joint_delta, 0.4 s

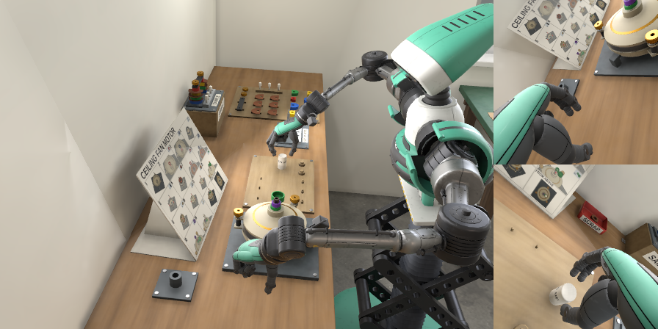R joints 93 77 -97 131 48 -62 65, 456 -235 62, 0 1 -100, 100 0 0, 44, tips 15 18 124, 24 77 125, 6 77 125, -10 40 66, -21 39 59. L joints 124 84 -115 77 122 -71 -58, 488 495 151, -1 1 -100, -70 72 1, 52, tips 15 -13 124, 23 -80 125, 6 -80 125, -10 -40 66, -21 -39 59. Torso joints 236. Base. Camera 455 1283 926, 7 -85 -52, -99 -10 3

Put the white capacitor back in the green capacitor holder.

R473493488490461521519503t499497500i500501500m500501501r500500501l500500501 L500500500500500500500501t500500500i500500500m500500500r500500500l500500500 B500500500
